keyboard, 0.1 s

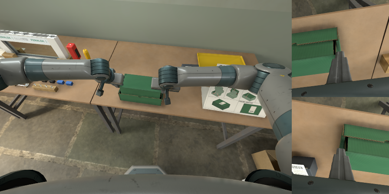R 101 607 446, 7 91 42, -99 1 15, 0. L -163 606 485, 5 91 42, -99 -1 15, 0. Base. Head 0 56. Camera 738, 0 83 55, 100 0 0

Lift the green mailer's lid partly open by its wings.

R> d1 r9 w5 L> d1 r9 w4
